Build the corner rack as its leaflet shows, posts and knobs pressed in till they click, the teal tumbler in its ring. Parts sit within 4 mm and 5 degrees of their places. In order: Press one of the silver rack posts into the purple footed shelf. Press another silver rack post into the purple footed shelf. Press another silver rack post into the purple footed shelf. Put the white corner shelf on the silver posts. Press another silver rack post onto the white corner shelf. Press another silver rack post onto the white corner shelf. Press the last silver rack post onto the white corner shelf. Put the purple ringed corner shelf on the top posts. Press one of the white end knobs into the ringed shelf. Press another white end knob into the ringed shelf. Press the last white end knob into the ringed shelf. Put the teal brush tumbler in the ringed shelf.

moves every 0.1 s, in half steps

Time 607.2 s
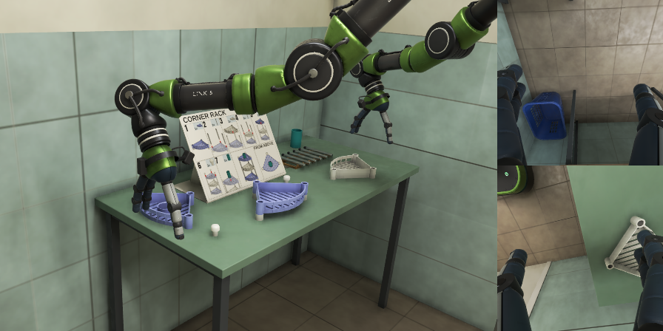C520 R612609645500600500435500576126t500425646i512574647m488574647e642523587 L461609466500600500565500424126t500575645i512426647m488426647e533530466

R504498498t500501500i500499500m500499500 L502498500
R512502499500508500500t500509500i500491500m500491500 L504496498
R526506504498518500500t500512500i500488500m500488500 L506494497500500502500
R543512508496534498500t500511500i500489500m500489500 L515494491500500504500
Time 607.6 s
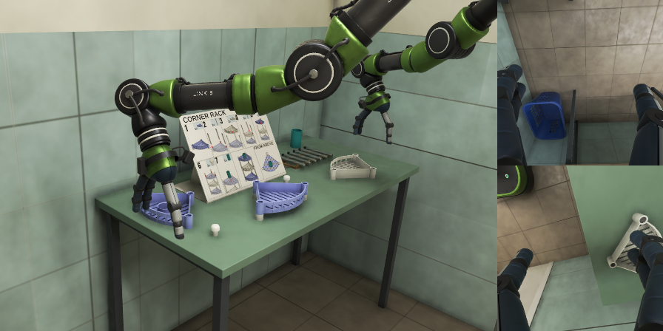C520 R614609645500600499439501579112t500435646i512564647m488564647e642523588 L461608466500600500565500424126t500575645i512426647m488426647e533531466

R557516511496546498500t500510499i500490499m500490499 L527500486501502506500
R569520512498554498500t500511500i500489500m500489500 L544506478501502510500
R575520512498560498500t500511500i500489500m500489500 L561512471501502514500
R579520511498562498500t500512500i500488500m500488500 L579516463501500516500
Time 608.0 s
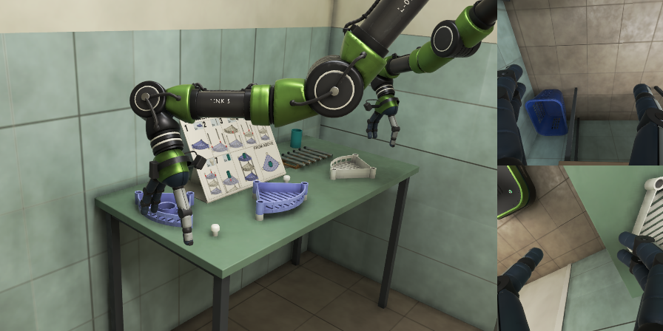C520 R624613647502600498464503593087t500447646i512551647m488551647e647522591 L467610462494600500564504423126t500575645i512426647m488426647e542537464

R579518511498564498500t500511500i500489500m500489500 L594514458500500518500
R580518509500564498500t500511500i500489500m500489500 L608510457502498520500
R580516509500564498500t500511500i500488500m500488500 L618504456502494520500
R580516507502564498500t500512500i500488500m500488500 L628498455502492520500
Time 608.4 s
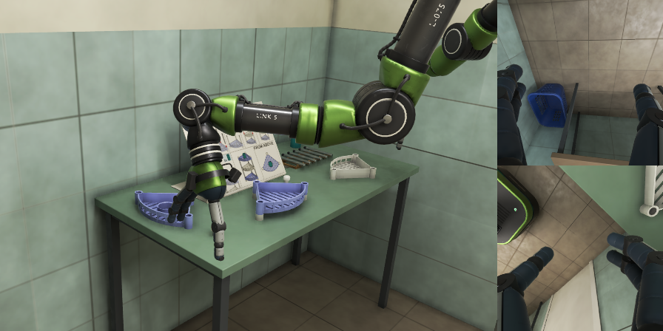C520 R636616649502600497499503600060t500461646i512538647m488538647e656524593 L484611455484599501565512425126t500575645i512426647m488426647e564547460

R582514505502562498500t500512500i500488500m500488500 L632494455502488520500
R582512505502562500500t500512500i500488500m500488500 L630492457502488520500
R584510503500562500500t500513500i500488500m500488500 L624490460502488520500
R584506501500562500500t500504499i500497499m500497499 L607490465500490518500
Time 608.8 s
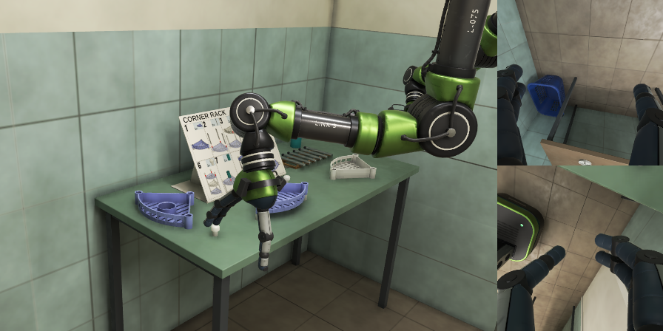C520 R649618650501600497532503595032t500475646i512524647m488524647e665528590 L503610449473596502567520429126t500575645i512426647m488426647e590551457

R586506499500562500500t500513496i500490497m500490497 L589492471501490514500
R587504497502562500500t500504499i500497499m500497499 L562494479501492510500
R587502495502562500500t500512497i500491498m500491498
R587500495502562500500t500498502i500500502m500500502
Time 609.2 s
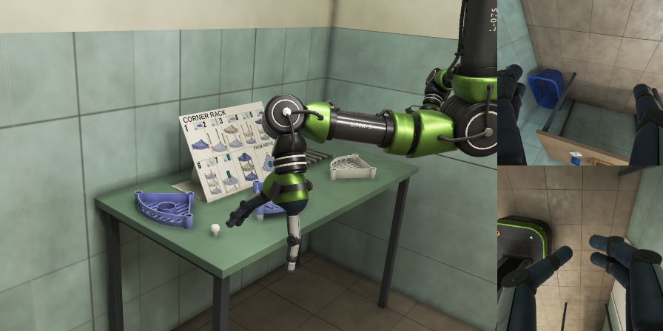C520 R663619650500600497562502578016t500484643i512518645m488518645e673533585 L513609446467594501569525432126t500575645i512426647m488426647e605550457

R587500495502562500500t500504499i500497500m500497500
R585500493502562500500t500495502i500502501m500502501
R585500493502562498500
R583500493502562498500i500502501m500502501
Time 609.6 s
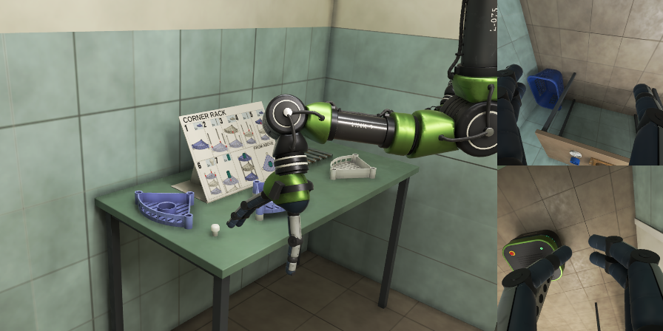C520 R676619649499600498585502553021t500481645i512519646m488519646e680537579 L513609446467594501569525432126t500575645i512426647m488426647e605550457

R579500495504562498500
R571500496504558498500
R561498495504550498500
R543498496502538500500
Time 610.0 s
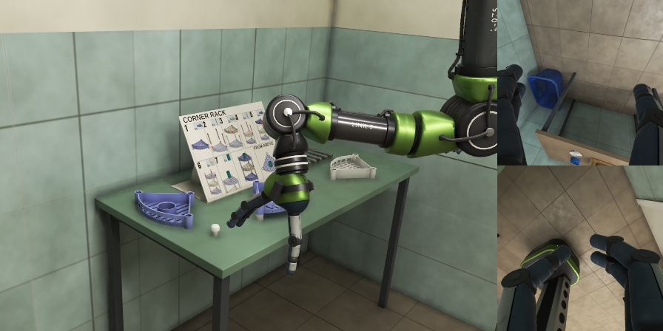C520 R687619649500600500597500525023t500480645i512520647m488520647e685539573 L513609446467594501569525432126t500575645i512426647m488426647e605550457

R524498496
R510498497
hold
hold
hold
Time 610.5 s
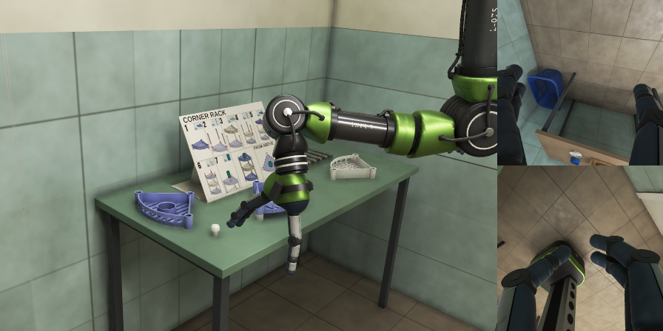C520 R689619649499600500598501519023t500480645i512520647m488520647e686540572 L513609446467594501569525432126t500575645i512426647m488426647e605550457

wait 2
L503500494
R500496496
hold
L500500496
hold
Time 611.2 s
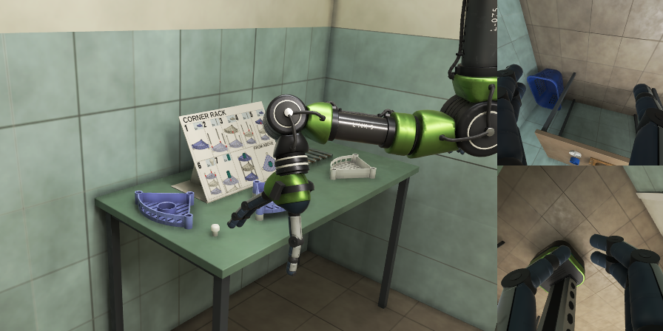C520 R689619649499600500598501519023t500480645i512520647m488520647e686540571 L513609445467594501569525432126t500575645i512426647m488426647e606550458

hold
hold
B502495504
B506488511
B511479519
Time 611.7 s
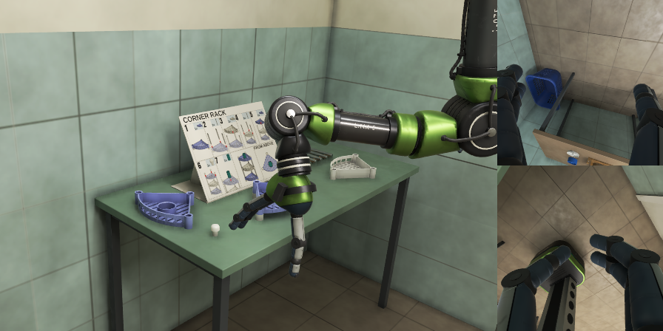C520 R687618652499600500598500521023t500480645i512520647m488520647e686540574 L515610445467595501570525433126t500575645i512426647m488426647e607550459

B515472525
B519464531
B522458538
B526452544
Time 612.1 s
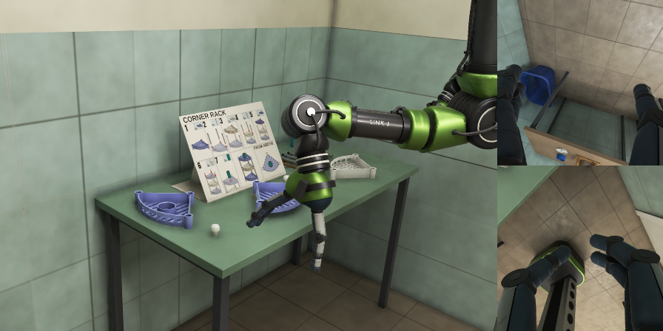C520 R676619672499600500595501530023t500480645i512520647m488520647e683540592 L525609450467594497576525440126t500575645i512426647m488426647e614550471

B529447548
B531443551
B533440555
B535438557
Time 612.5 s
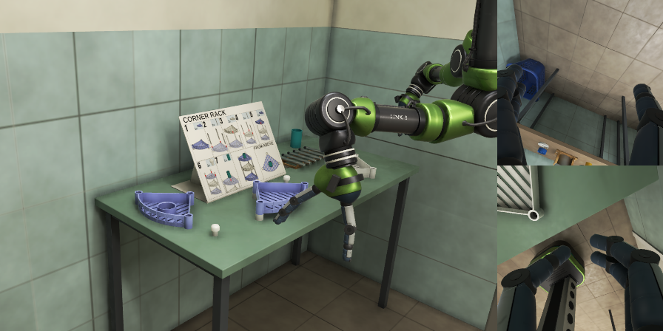C520 R655619700499600500590501544023t500480645i512520647m488520647e674540621 L540609457468594492585525453126t500575645i512426647m488426647e624550491

B536436558
B535436558
B535438557
B534440555
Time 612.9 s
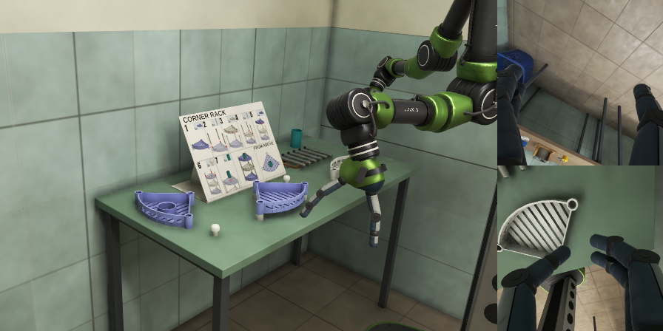C520 R628619728499600499581501559023t500480645i512520647m488520647e659540653 L555609469470594487591525467126t500575645i512426647m488426647e632550516

B532443552
B529447549
B526452544
B523457539
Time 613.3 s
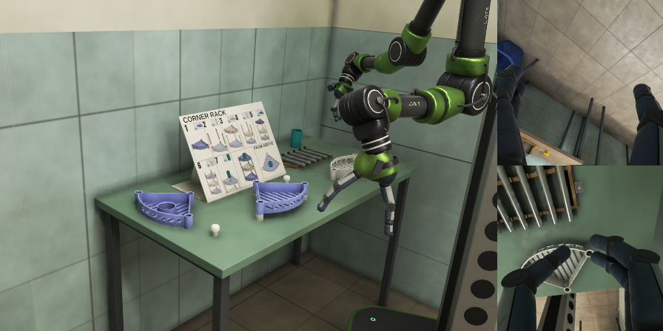C520 R601619746500600499572501569023t500480645i512520647m488520647e643541677 L565609480472594483595524480126t500575645i512426647m488426647e635550538

B519464533
B515471526
B510479519
R503496494502500500500 B506487512
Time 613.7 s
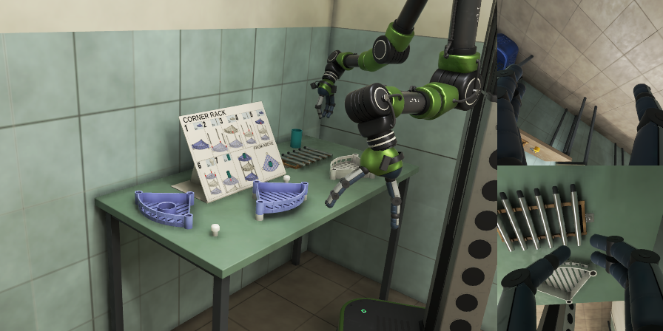C520 R587619754500600499567501574023t500480645i512520647m488520647e632541689 L569609486473594481596524487126t500575645i512426647m488426647e636550551

hold
hold
R502496496
hold
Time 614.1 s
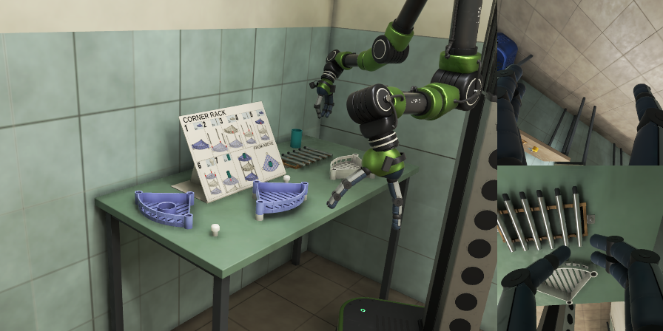C520 R587619754500600500567500575023t500480645i512520647m488520647e631541690 L570609486473594481596525488126t500575645i512426647m488426647e636550552

hold
hold
R500504500 L502504500
R502514498e500516498 L502516498e500516500
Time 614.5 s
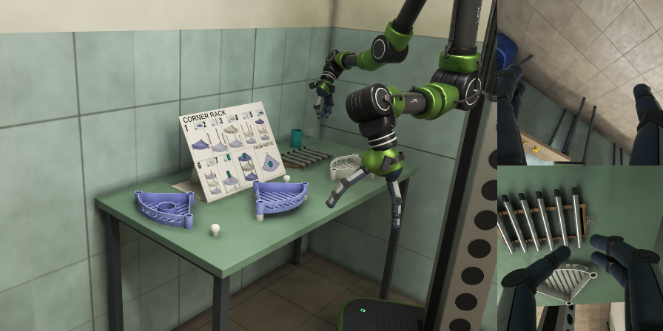C520 R586619755500600500567500575023t500480645i512520647m488520647e631540691 L570609486473594481596524487126t500575645i512426647m488426647e636550552

R502530496e500534498 L502532496e500534500
R502548496e500550500 L502552496e500550500
R502564496e498556502 L500566496e500556500
R500566498e498556504 L500568498e498558500
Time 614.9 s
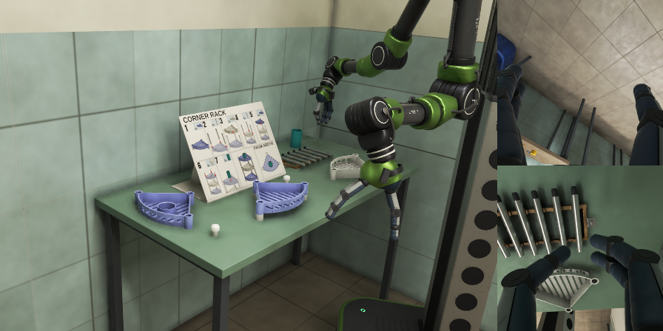C520 R587627754500600500567500575023t500480645i512520647m488520647e631547691 L570618486473594481596524488126t500575645i512426647m488426647e636556552

R500564498e498556502 L500564498e500558500
R502556500e500558500 L502558498e500558500
R502554498e500558500 L502556498e500558500
R502554498e500558500 L502556498e500558500
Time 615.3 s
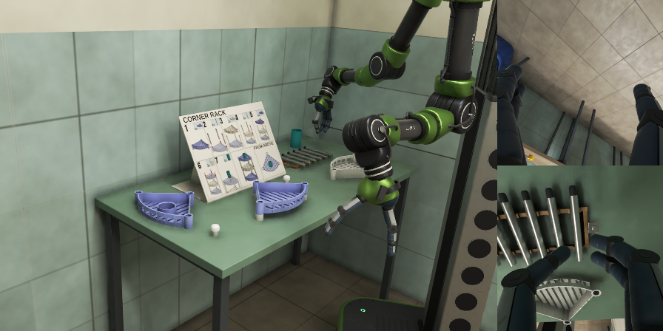C520 R587637754500600500567500575023t500480645i512520647m488520647e631555691 L570627486473594481596525488126t500575645i512426647m488426647e636565552

R502554498e500558500 L502556498e500558500
R500554498e500558500 L502556498e500558500
R500548498e500558498 L502550498e500558500
R500534498e500550496 L502536498e500548500
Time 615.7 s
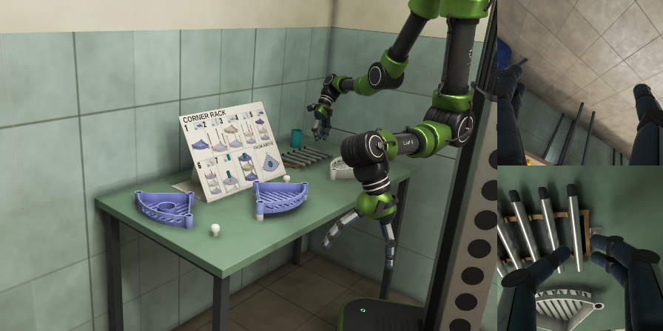C520 R586645754500600500567500575023t500480645i512520647m488520647e631565691 L570636486473594481596524488126t500575645i512426647m488426647e636574552

R502518498
hold
hold
hold
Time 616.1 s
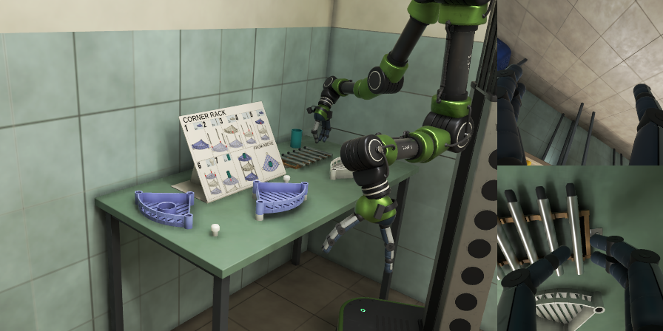C520 R587647754500600500567500575023t500480645i512520647m488520647e631569690 L570637486473594481596525488126t500575645i512426647m488426647e636578552

R494518497 L500502500
R486536497
R486552497
R490554497
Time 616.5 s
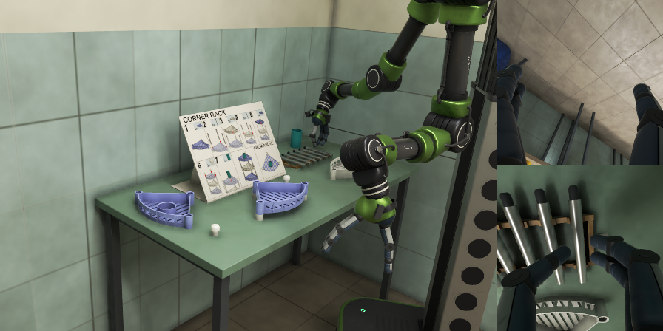C520 R585652754500600500567500575023t500480645i512520647m488520647e629567692 L570637486473594481596525488126t500575645i512426647m488426647e636578552

R496548498
R500540498
R500524498
hold
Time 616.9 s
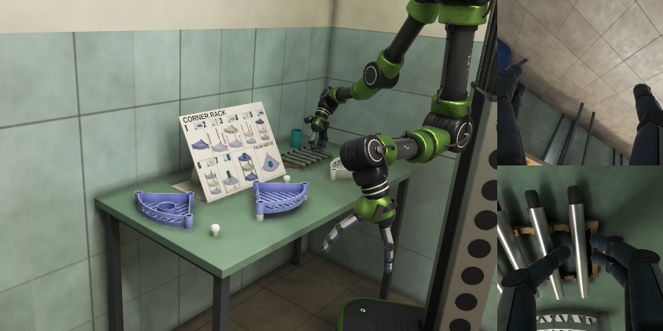C520 R585659754500600500567500575023t500480645i512520647m488520647e628565696 L570637486473594481596525488126t500575645i512426647m488426647e636578552

hold
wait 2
Rt500505500i500495500m500495500
hold
Ri500495500m500495500
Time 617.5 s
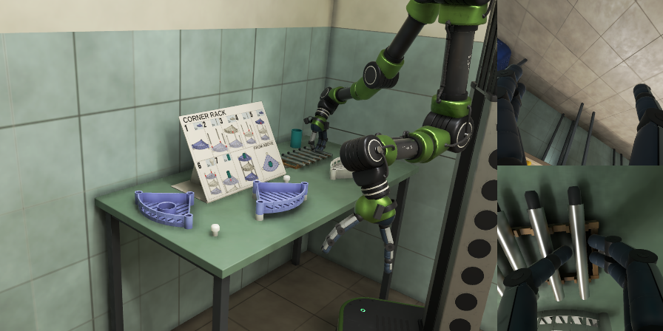C520 R584659754500600500567500575017t500483645i512517647m488517647e628565696 L570637486473594481596525488126t500575645i512426647m488426647e636578552

Rt500505500i500494500m500494500
Rt500499500i500494500m500495500
Rt500501499i500499499m500499499
Rt500510495i500493496m500493496
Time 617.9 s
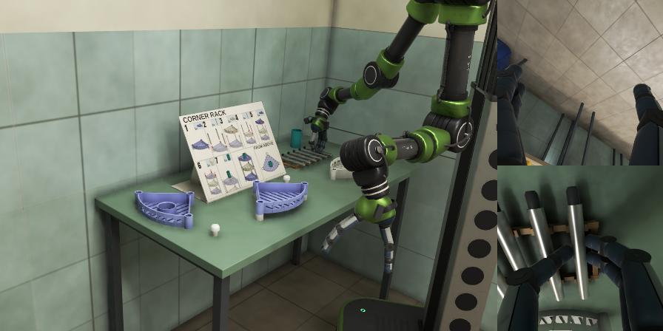C520 R584659754500600500567500575013t500483646i512513647m488514647e628565696 L570637486473594481596525488126t500575645i512426647m488426647e636578552

Rt500521491i500487494m500487494
Rt500525487i500482492m500482492
Rm500482492
R500484498t500522489i500481492m500481492
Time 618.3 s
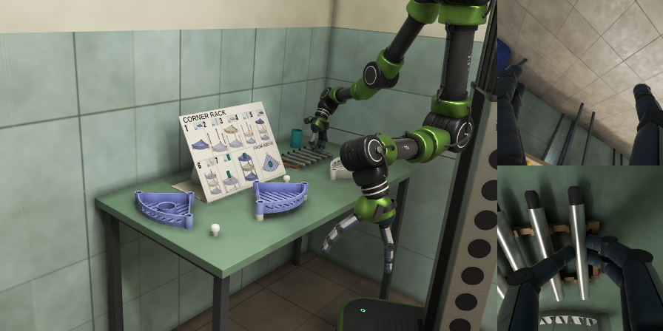C520 R584659754500600500567500575009t500487644i512514646m488513646e628565696 L570637486473594481596524488126t500575645i512426647m488426647e636578552

R496456496502498502500
R487436483503494510500
R473428460504486522500
R460432432507476535500
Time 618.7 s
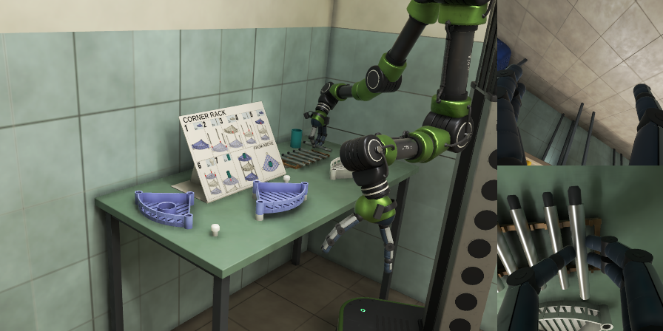C520 R582651752495600501565502576009t500487644i512514646m488513646e630569690 L570637486473594481596524488126t500575645i512426647m488426647e636578552

R446442409510468545500
R439450390513462553500
R434454380513460557500
R433456372513458559500
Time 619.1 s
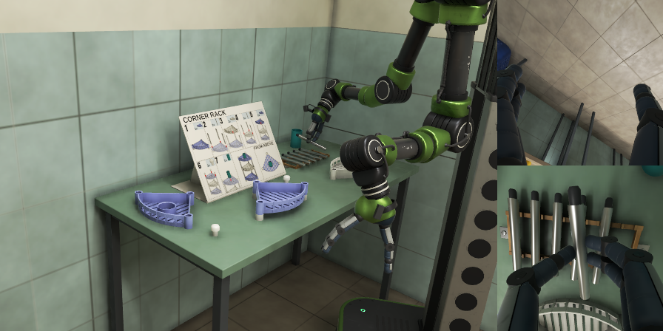C520 R573643737470595504548511587009t500487644i512514646m488513646e636575674 L570637486473594481596524488126t500575645i512426647m488426647e636578552

R431456366513460561500
R432458360513462561500
R434460358511464559500
R436464354509466557500
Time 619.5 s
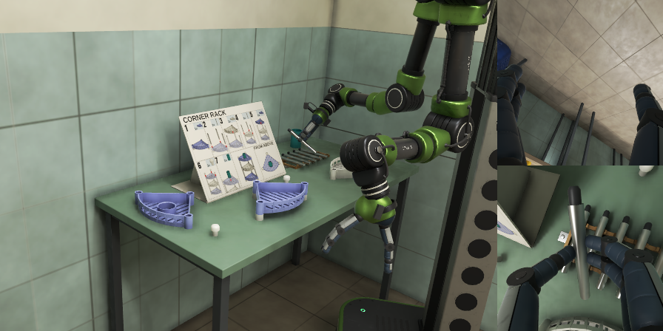C520 R561636716441581502524516596009t500487644i512513646m488513646e642578660 L570637486473594481596524488126t500575645i512426647m488426647e636578552

R436470354507468557500
R438474352507472555500
R438480352506474553500
R441482350504476551500
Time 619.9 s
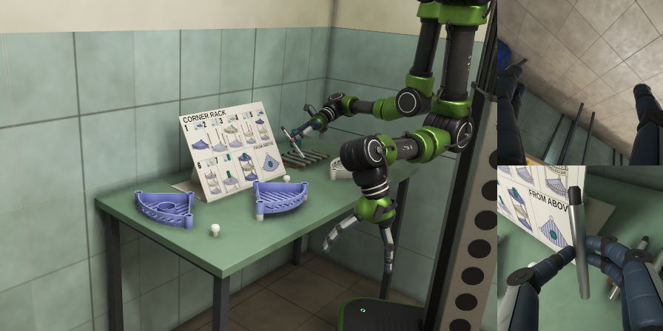C520 R550631693421561494504515599009t500487644i512514646m488513646e648579650 L570637486473594481596524488126t500575645i512426647m488426647e636578552

R443484349502478548500
R447486347500482546500
R451484345500484542500
R455484344499486540500
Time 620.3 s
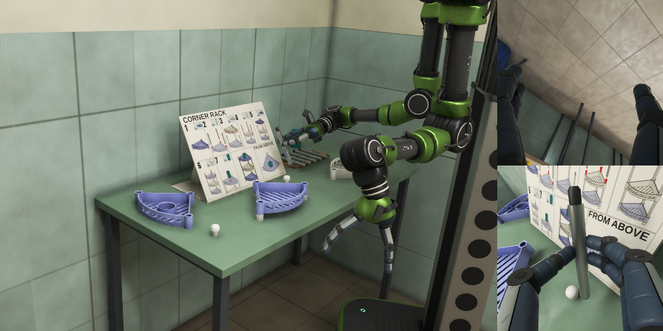C520 R540629669409539485490513599009t500487644i512514646m488513646e653579646 L570637486473594481596524488126t500575645i512426647m488426647e636578552

R457482344499486538500
R461482342499488536500
R463480342499490534500
R466478340499494532500
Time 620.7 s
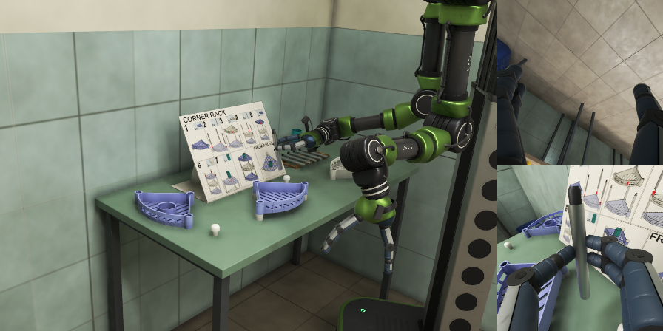C520 R533625645404521479481510598009t500487644i512514646m488513646e657579647 L570637486473594481596524488126t500575645i512426647m488426647e636578552

R466478340499496530500t500521490i500480491m500480491
R466478340500498526500
R466478340502500522500
R466482338502500518500
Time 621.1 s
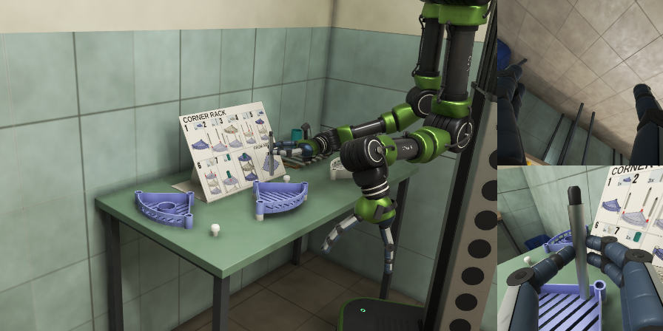C520 R527621620402506479479507598009t500487644i512513646m488513646e654579651 L570637486473594481596524488126t500575645i512426647m488426647e636578552

R466486336505502514500
R471498341505502510500
R479512352508502505500
R488530379
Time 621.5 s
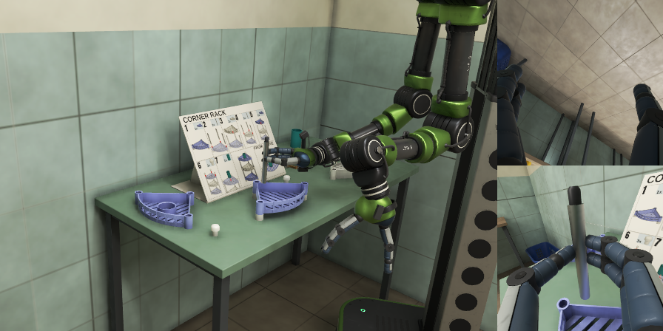C520 R521620596402500481481503598009t500487644i512513646m488513646e644579649 L570637486473594481596524488126t500575645i512426647m488426647e636578552

R493544413506500501500
R498544448504500500500
R500530474
hold
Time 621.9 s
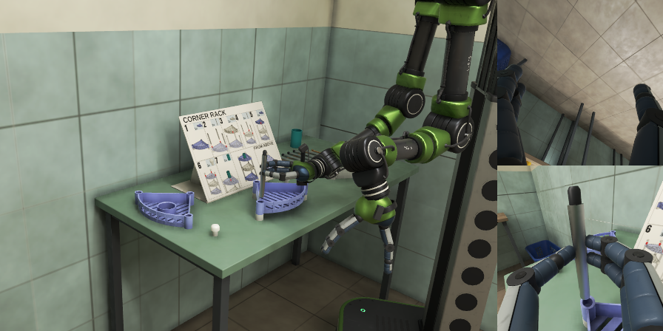C520 R520626584402500481481500598009t500487644i512513646m488513646e636578645 L570637486474595481596524488126t500575645i512426647m488426647e636578552

hold
hold
hold
R502500502
R500502504
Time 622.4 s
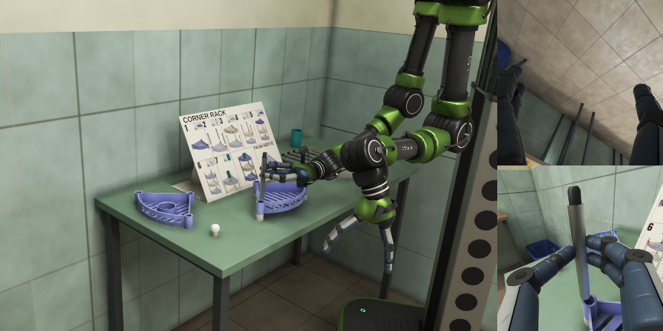C520 R520627584402500481481500598009t500487644i512513646m488513646e635578644 L570637486473595481596524488126t500575645i512426647m488426647e636578552

R499506506
R499508508
R499512508
R499512506
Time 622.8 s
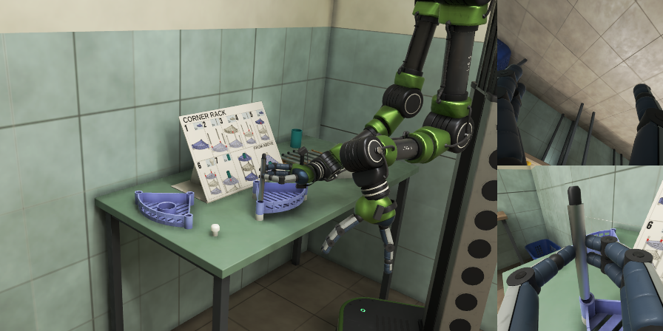C520 R520628585402500481481500598009t500487644i512513646m488513646e634578644 L570637486473595481596524488126t500575645i512426647m488426647e636578552

R502512504
R502514502
R502512500
R502514500
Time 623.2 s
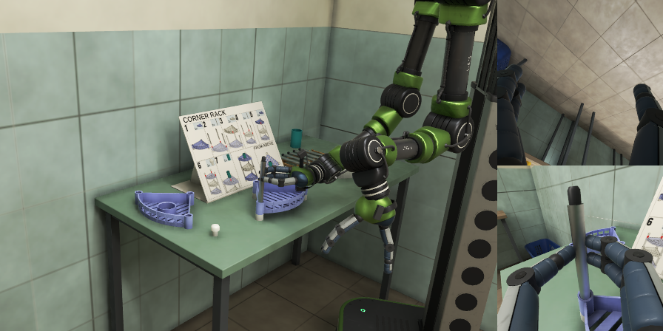C520 R520631585402500481481500598009t500487644i512513646m488513646e632578643 L570637486473595481596524488126t500575645i512426647m488426647e636578552

R502512500
R502514502
R502512500
R502514502
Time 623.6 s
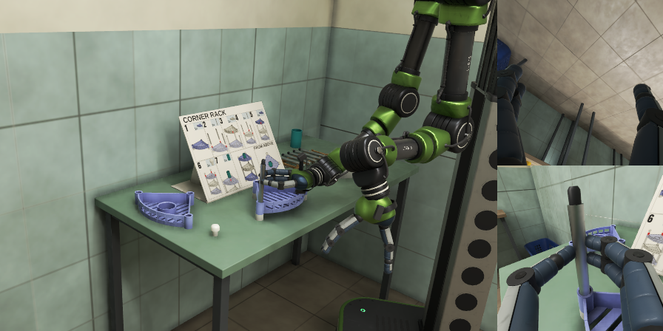C520 R520633585402500481481500598009t500487644i512513646m488513646e630577642 L570637486473595481596524488126t500575645i512426647m488426647e636578552

R502512500
R502514500
R502512500
R504516502
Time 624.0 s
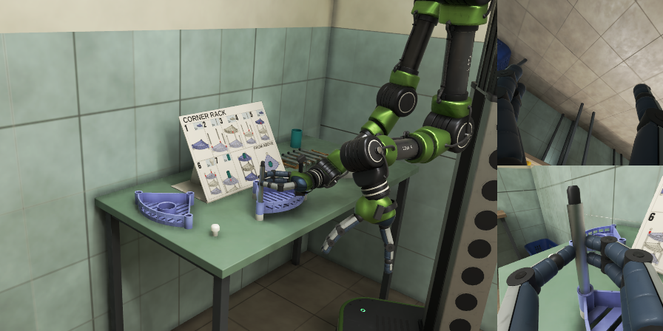C520 R519634585402499481481500598009t500487644i512513646m488513646e628576641 L570637486473594481596525488126t500575645i512426647m488426647e636578552

R504516502
R504516502
Rt500520491
R504514502
hold
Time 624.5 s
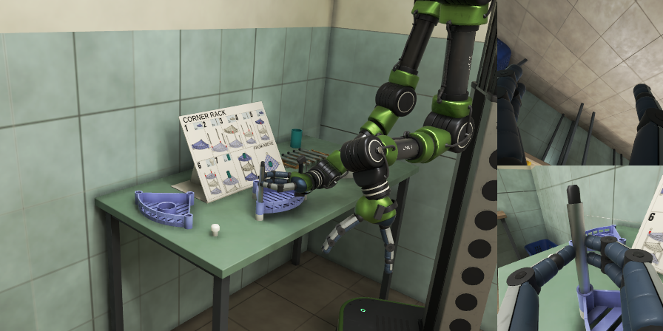C520 R519635585402498481481500598009t500487644i512513646m488513646e627576640 L570637486473594481596525488126t500575645i512426647m488426647e636578552

hold
R504510502500500498500t500511496i500490496m500490496
R504508502t500501500i500499500m500499500
R502504500t500499500i500501500m500501500
R502500500500500500500t500497500i500503500m500502500
Rt500497500i500503500m500503500
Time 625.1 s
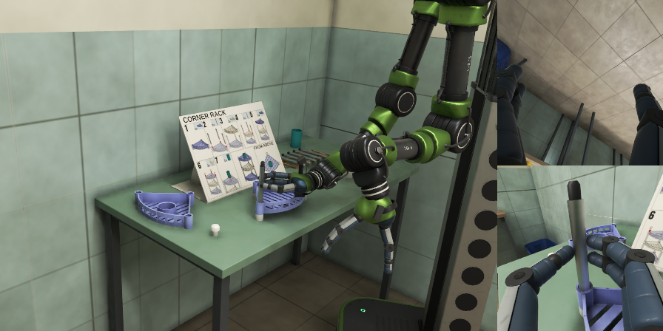C520 R519635585402499481481500598015t500484645i512516647m488516647e627576641 L570637486473595481596524488126t500575645i512426647m488426647e636578552

hold
R504496500t500499500i500502500
R510496503t500498500i500502500m500502500
R533496509
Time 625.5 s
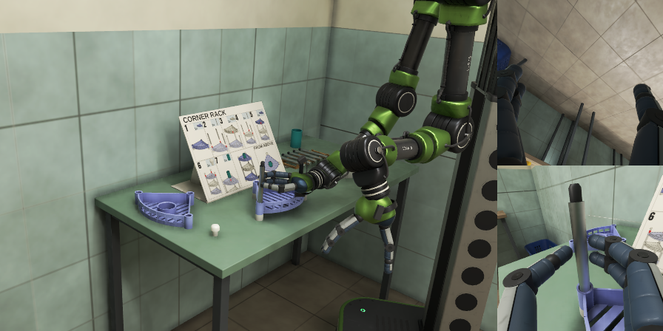C520 R520635585402499481481500598019t500482645i512518647m488518647e627576641 L570637486473594481596525488126t500575645i512426647m488426647e636578552

R559494519t500498501
R576492549494500496500t500498501
R577488583489500491500
R562492618481498486500t500499500
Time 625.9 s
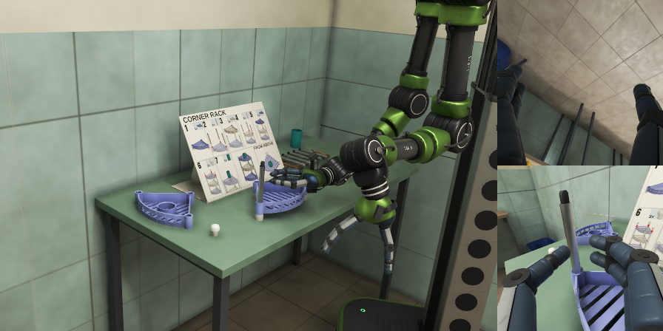C520 R530634593402501481481504598022t500480646i512519647m488519647e640579647 L570637486473595481596525488126t500575645i512426647m488426647e636578552

R546498638478498480500
R534508647474496474500
R529516651475494468500
R527518651475494462500
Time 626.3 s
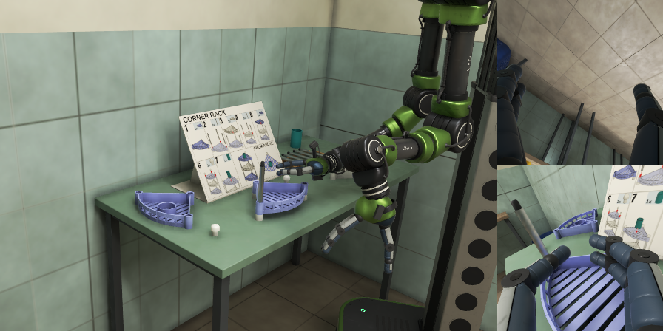C520 R536635616403512477479520596022t500479645i512519647m488519647e653579651 L570637486473594481596525488126t500575645i512426647m488426647e636578552

R529518653476496458500
R529512653478498456500
R533510655482500454500
R535506656486502453500
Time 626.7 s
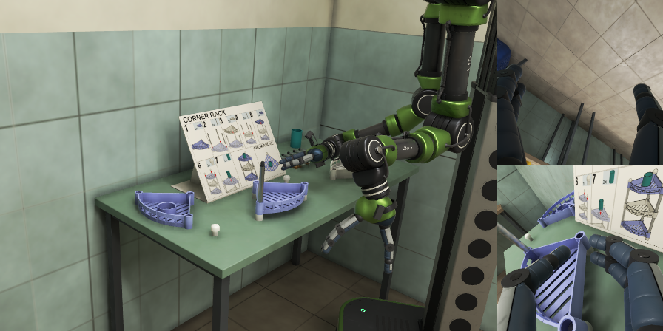C520 R541637639409531472484535592022t500479645i512519647m488519647e657579648 L570637486473594481596525488126t500575645i512426647m488426647e636578552

R537504654488506451500
R539502652490508451500
R541500652492512449500
R545500650494514449500
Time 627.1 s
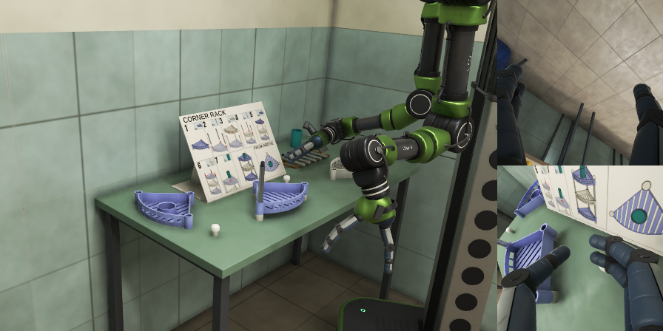C520 R547638663419553473498543590022t500479645i512519647m488519647e654579646 L570637486473594481596525488126t500575645i512426647m488426647e636578552

R547498651496518448500
R547496649498520448500
R547496649500522448500
R547494649500522448500
